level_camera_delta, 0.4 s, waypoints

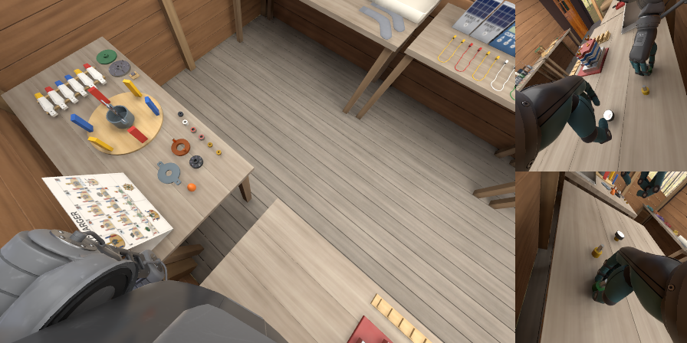R 99 912 -609, -1 100 0, -28 0 96, 18, tips 15 28 125, 24 62 125, 6 61 125, -10 40 66. L -17 780 -407, -1 100 0, -99 -1 12, 18, tips 17 -24 107, 17 -70 108, 6 -43 74, -10 -40 66. Base. Camera 927, 0 94 33, 100 0 0

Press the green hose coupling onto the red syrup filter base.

R500491501501500500483t501516495i500495498m500494497r500500497 L500500501500500500499t501500501m500500499r500500500 B500500500
